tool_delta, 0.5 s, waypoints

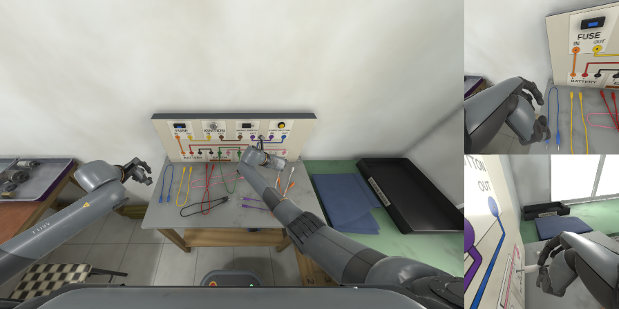R 242 632 508, 30 76 58, 89 0 -46, 0, tips 15 37 108, 24 51 109, 6 45 64, -14 43 57. L -331 530 344, 36 92 12, 56 -11 -82, 11, tips 17 -27 107, 26 -65 109, 6 -44 75, -13 -40 67. Base. Head 0 49. Camera 698, 0 75 66, 100 0 0

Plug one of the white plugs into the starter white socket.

R509494497501500501500t503508496i499492495m500500500r500500500 L500500500t500500500i500499500m500500499r500499500 B500500499 E501500
